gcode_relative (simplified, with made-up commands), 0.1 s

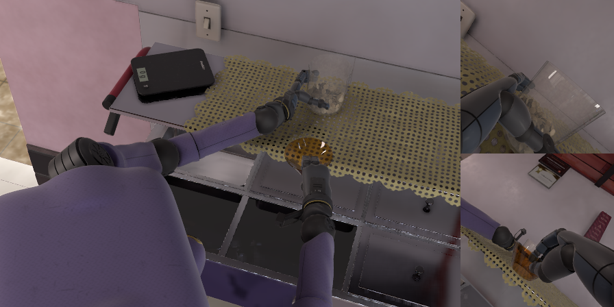R 527 256 1286, 29 71 -64, 25 59 77, 0, tips 17 36 104, 26 49 106, 7 49 106. L 686 538 1265, 98 -16 -11, -16 -99 0, 83, tips 17 22 97, 26 -104 98, 7 -104 98. Camera 44 -616 2379, 22 65 -73, 95 -30 2

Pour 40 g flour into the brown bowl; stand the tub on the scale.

T1 G91 G1 X0.0 Y0.0 Z0.0 A0.0 B0.0 C0.0 S0.5
